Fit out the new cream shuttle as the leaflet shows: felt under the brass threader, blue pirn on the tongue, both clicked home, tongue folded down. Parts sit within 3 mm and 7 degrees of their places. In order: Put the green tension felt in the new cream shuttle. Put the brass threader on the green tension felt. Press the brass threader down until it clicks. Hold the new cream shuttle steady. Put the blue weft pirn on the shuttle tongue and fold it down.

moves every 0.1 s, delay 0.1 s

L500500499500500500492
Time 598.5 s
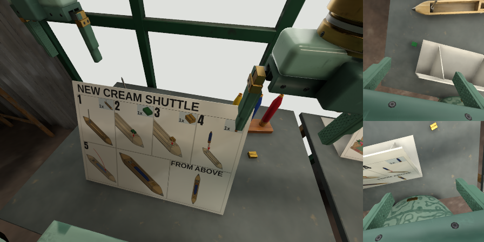C549 R538543284500600500597500478110e607505269 L439541339499600501597501477110e386510294

L498504503500503500500
R500499499 L494510508501508499489
L491516511501513499500
L490519512501517499489
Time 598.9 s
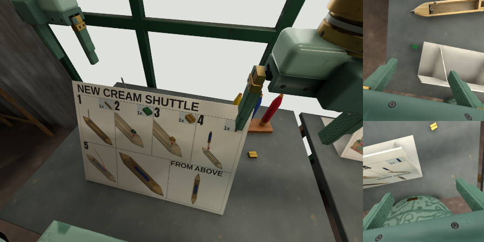C549 R538542284500600500597501478110e606505269 L437544342500600501595500469091e385512295

L490520512501519498500
L490520512501519498489
L489520511501518499500
L488520509502518499489
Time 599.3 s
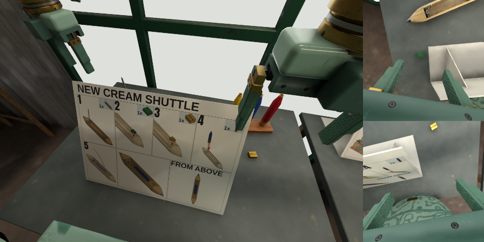C549 R538542284500600500597500478110e607505269 L432554348503600501581498441069e383522296

L488520508502518499500
L488520508501518498488
L489521507501519498500
L490522505501519499496
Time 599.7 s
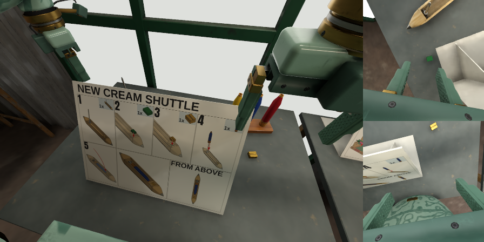C549 R538542284500600500597501478110e607505269 L428562351506600501565497424046e382527295

L492523501502519499500
L493524497502518499500
L495524493501518498500
L497523490501519498500
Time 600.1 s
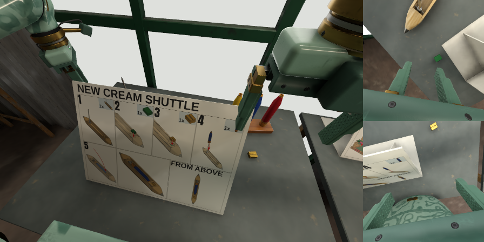C549 R538542284500600500597500478110e607505269 L425572351508600501541498409042e379533292

L499522488501519499500
L500521486501518499500
L501521484501518498500
L501520484501519498500
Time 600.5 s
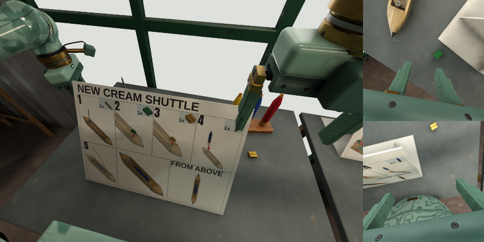C549 R538542284500600500597501478110e607505269 L424582346510599500514498401042e376537288

L501520484500519499500
L501521484500519499500
L501521484501518498500
L501521484501518498500
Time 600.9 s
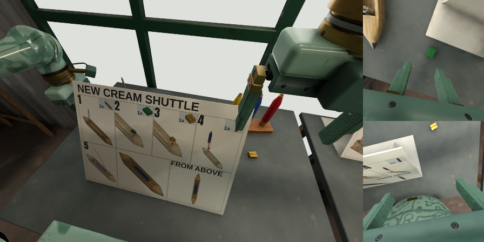C549 R538542284500600500597501478110e607505269 L424592339512599497485499401042e373540283

L501521487500515499500
L501521492500509499500
L500516496
L500507498500501500500
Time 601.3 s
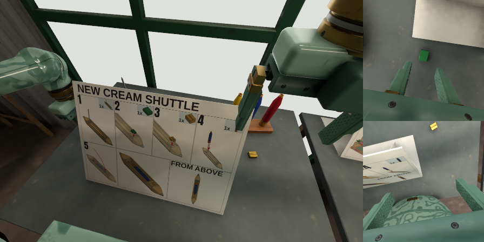C549 R538542284500600500597500478110e607505269 L425601335513599495467500406042e371541280

R500500499
hold
hold
hold
L502506500
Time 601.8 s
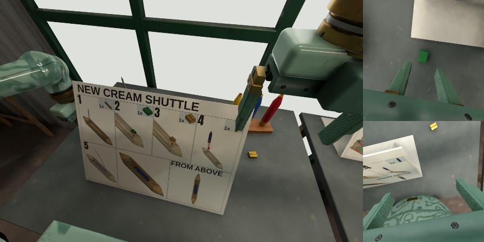C549 R538543284500600500597500478110e607505269 L425602334513599495467500406042e371542280

L505514499500500500497
L507522499
L507525498
L504522499
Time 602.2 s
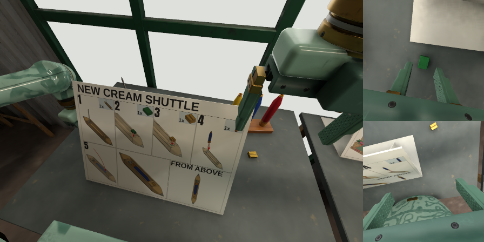C549 R538543284500600500597500478110e607505269 L427609334513599495467499406039e372544282

L501515499
L500508499
hold
hold
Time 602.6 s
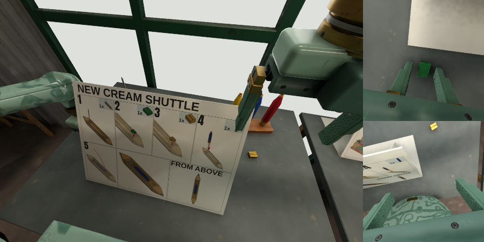C549 R538543284500600500597500478110e607505269 L428615334513599495467500406039e373546282

L500499499500500500461
hold
hold
hold
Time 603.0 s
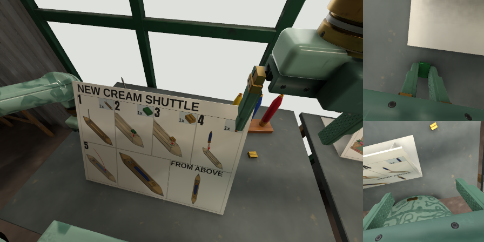C549 R538543284500600500597500478110e607505269 L428615334513599495467500406019e373546282

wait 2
L497488500
L492476500501498500500
L482469500501491500500
L472467500500484500500
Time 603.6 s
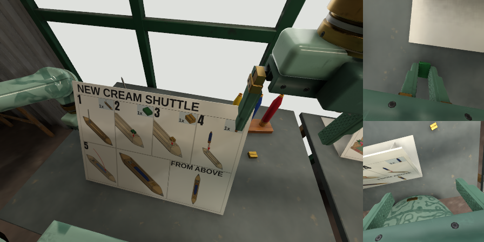C549 R538543284500600500597500478110e607505269 L425609334513599496469501405019e371542279

L467466500499482500500
L466466500499481500500
L466466500500481500500
L467467500500482500500
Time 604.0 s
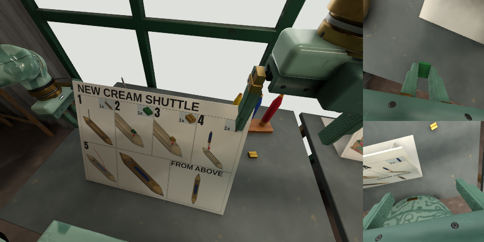C549 R538543284500600500597500478110e607506269 L411594335514599500497500400019e366536270

L471472500500485500500
L478479500500488500500
L488488500
L496496500499498501500
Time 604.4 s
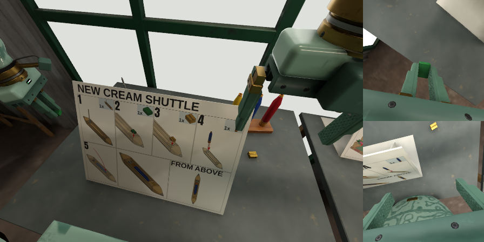C549 R538543284500600500597500478110e607506269 L401584335514599503516500401019e365534265

hold
L501500500500500500500
hold
hold
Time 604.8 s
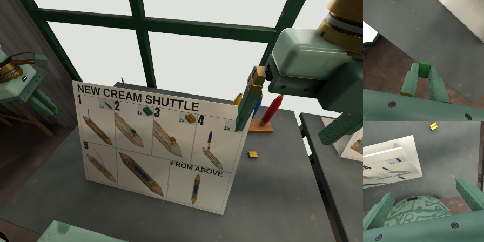C549 R538543284500600500597500478110e607506269 L400583335514599502518500402019e365534266

R500499500 L500499499
R500495499e500491496 L500494499e500495499
R500487498e500480491 L500486499e500488499
R500478497501500500500e499472488 L500478499501500500500e500481499
R500473498e498469487 L499473499e500479499
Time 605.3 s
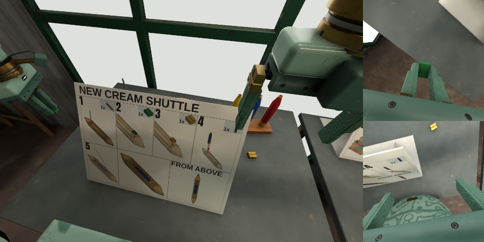C549 R538542284500600500597500478110e607504268 L400582336514599502518500402019e365534266

R500471500e498468488 L499470500e501480501
R500476500e498473490 L500475500e501483501
R500481500e499479493 L501481500e501485501
R500484500e499481494 L500483500500500501500e501487501
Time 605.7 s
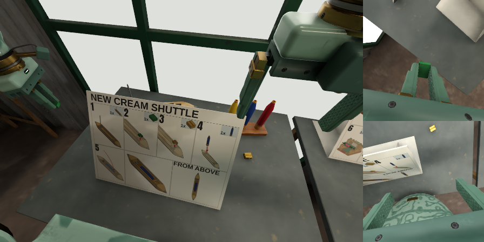C549 R539540288500600501597501478110e607500267 L401580340514599503518501402018e366535270

R500484500e499481494 L500484500e501489501
R500485500e499482495 L500486500e501491502
R501490501e500484496 L500490500e501490501
Re500490498 Le501493501
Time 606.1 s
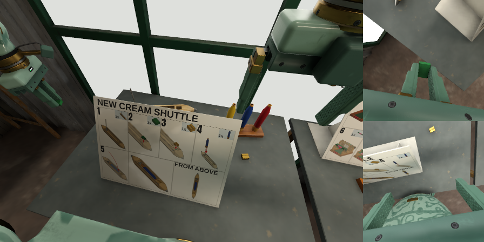C549 R539541291500600501597501478110e607499267 L401581343514599503518500402018e368537274

L500499500500500500500
R500500500499500500500
hold
hold
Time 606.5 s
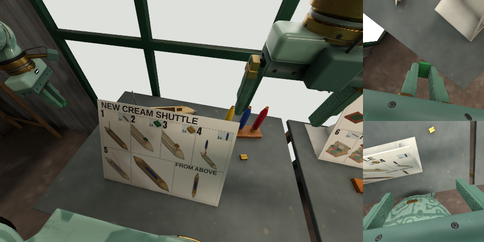C549 R540543293500600500597500478110e607500268 L402583344514599503518500402018e368539275

B500500499
B500500492
B500500480
B500500467
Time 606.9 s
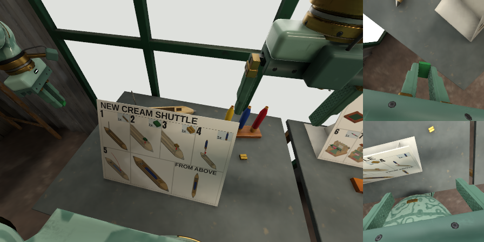C549 R540543293500600500597500478110e608500267 L402583344514599503518500402018e369539276

B500500455
L501499500 B500500445
B500500437
B500500431
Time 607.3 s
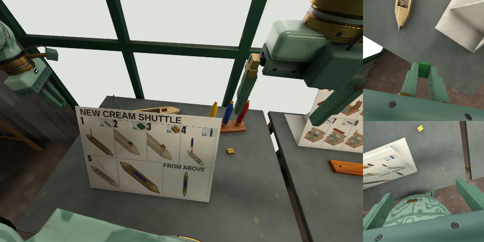C549 R540543293500600500597500478110e607500268 L402583344514599503518500402018e368539275

B500500426
B500500423
B500500422
B500500426
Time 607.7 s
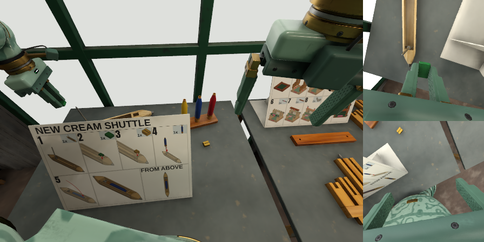C549 R540543292500600500597500478110e607500268 L402583344514599503518500402018e368539275

B500500430
B500500437
B500500446
B500500456
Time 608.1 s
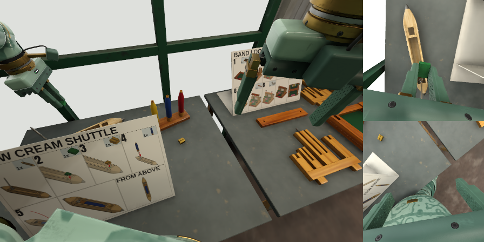C549 R540543292500600500597500478110e608500266 L402583344514599503518500402018e369539277

B500500467
B500500479
hold
hold
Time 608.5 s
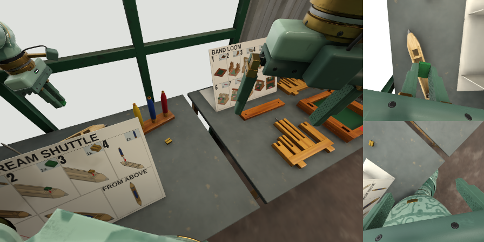C549 R540543293500600500597500478110e607500268 L402583344513599503518500402018e368539275

B500500500
hold
hold
L500500499e499495500
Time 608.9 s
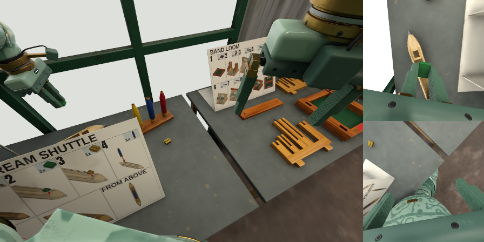C549 R540543293500600500597500478110e607500268 L402583344514599503518500402018e368539275

Le498493499
hold
L500500499
Le499497500
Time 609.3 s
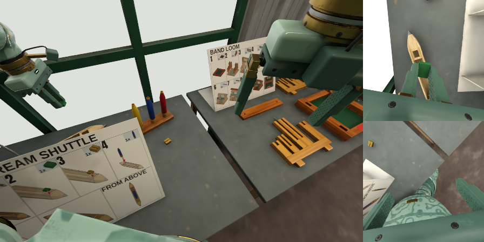C549 R540543293500600500597500478110e607500268 L402583344513599503518500402018e368537274

L500500499500500499500
L500500499e499497500
Le499498501
L501500500
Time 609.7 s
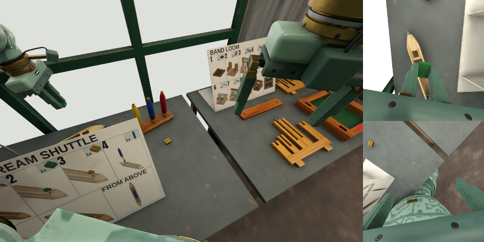C549 R540544293500600500597500478110e607501269 L402584344514599503518500402018e368537274

hold
hold
hold
L498510502500495500500
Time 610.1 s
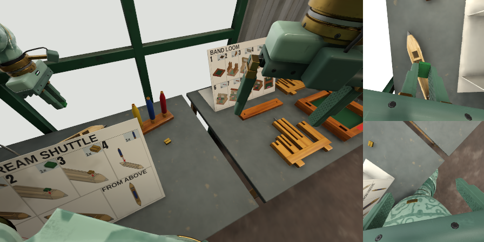C549 R540544293500600500597500478110e607501268 L402584344514599503518500402018e368537274

L496523504500490500500
L496534506500486500500
L495539507500483500500
L495542507500482500500
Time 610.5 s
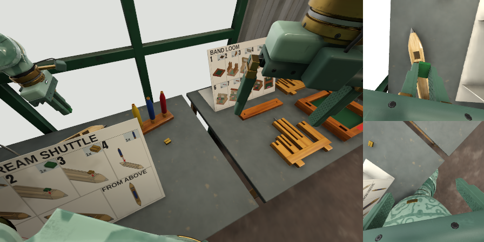C549 R540544293500600500597500478110e607501268 L400595346513599504533499406018e368538274

L495543506501482500500
L495543505501481501500
L495542504501482501500
L497536502501488500500
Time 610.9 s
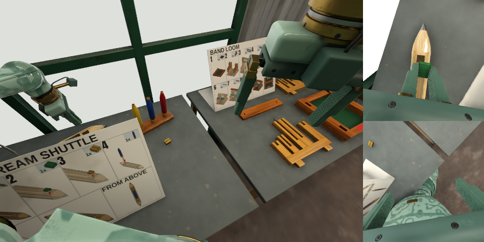C549 R540544293500600500597500478110e607501268 L398614349511599507558499418018e369542276

L499528501501494500500
L499515500500497500500
hold
hold
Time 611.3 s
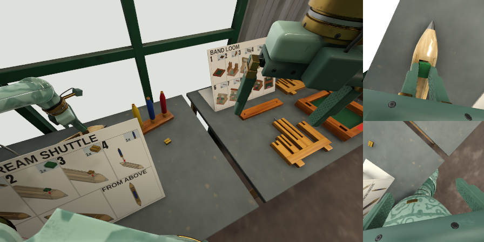C549 R540544293500600500597500478110e607501268 L398624349511599508565499424018e370545278

hold
L500500500
L500501500501500500500
L500505499505500500500
L499510498508501500500
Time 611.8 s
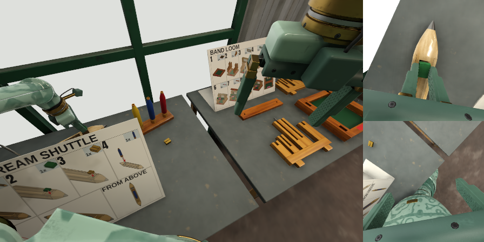C549 R540544293500600500597500478110e607501268 L398626349511599511565502424018e370545277

L498511498508501500500
L499509499505500499500
L500505499
L499502498501500500500
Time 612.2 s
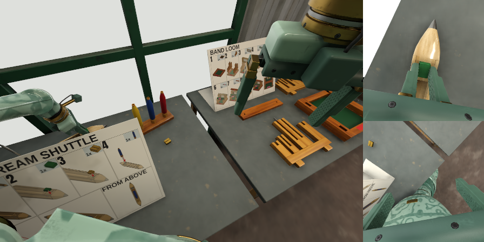C549 R540544293500600500597500478110e607501268 L397630349512597519565507424018e369544275

L499500497
L500500497499500500500
L500501498493500501500
L500501500488500501500
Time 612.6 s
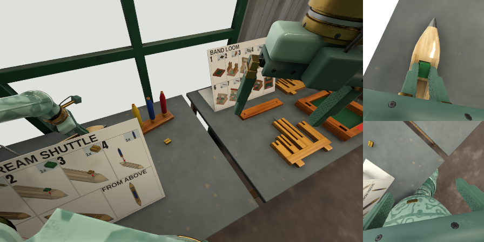C549 R540544293500600500597500478110e607501269 L397630348512598518564506424018e368544275

L500500500490500501500
hold
hold
hold
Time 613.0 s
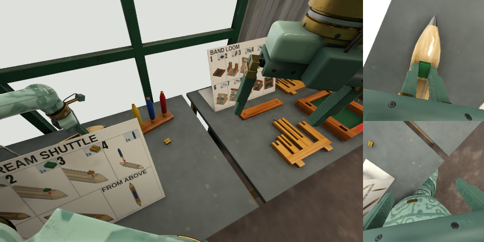C549 R540544293500600500597500478110e607501268 L397630348510599507564499424018e371547279

L500500500500500500510
hold
hold
hold
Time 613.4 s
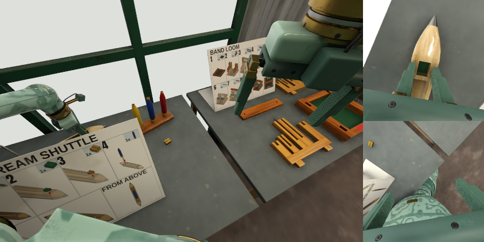C549 R540544293500600500597500478110e607501268 L397630348510599507564499424028e371547279

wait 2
L502489501500499500500
L506477505500497500503
L516469513500491500500
L526466522499485500500
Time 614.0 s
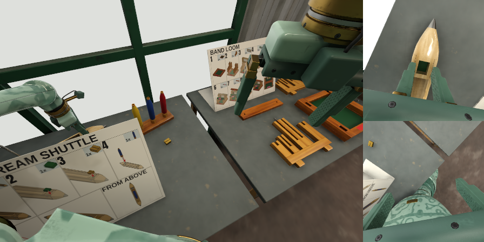C549 R540544293500600500597500478110e607501268 L399624350510599507567499426031e371546280

L531465527498482500500
L533465528498482500505e517501528
L534466525498482500500e519496530
L537467522498482500500
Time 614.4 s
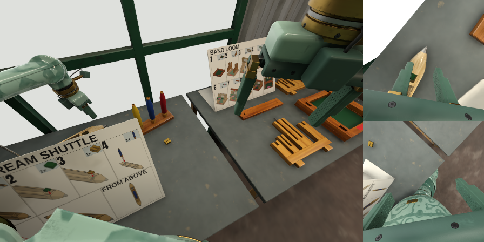C549 R540544293500600500597500478110e607501268 L411611359508599507582497443036e376547288

L541470518498481500500
L545473514498481501505
L548477509499482501500
L550480503499482500500
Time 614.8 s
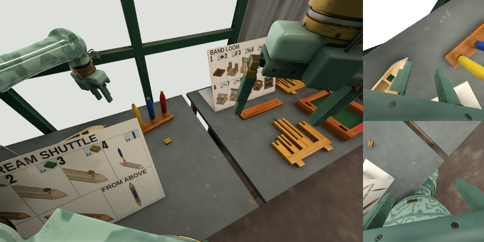C549 R540543293500600500597500478110e607500268 L431596367505600506596497471041e389544304

L551483498498482500500
L553487495498482500505
L553492492498481500500
L552498488498481500500
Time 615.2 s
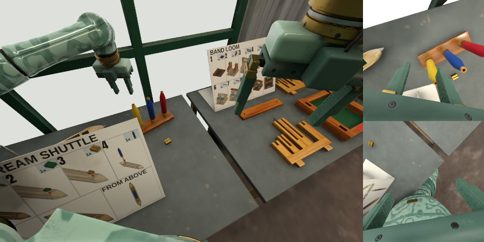C549 R540543293500600500597500478110e607500268 L450590367503600505600497494046e398541311

L549507483499482500500
L545517480499482500500
L537528477498482500500
L530537475498482499500
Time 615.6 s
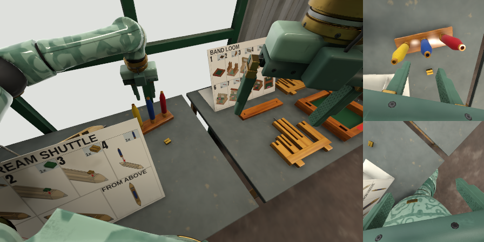C549 R540543293500600500597500478110e607501268 L474594358501600504597498526046e411540318

L522542474499482499500
L517544473499482500500
L515545474498482500500
L515544476498483500500
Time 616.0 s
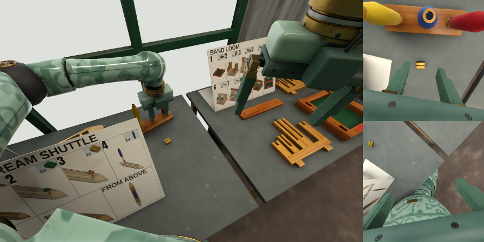C549 R540543293500600500597500478110e607501268 L482610348500600502588499548046e415546319

L510537483499488500500
L505528490500494500500
L502515496
L501505498500499499500
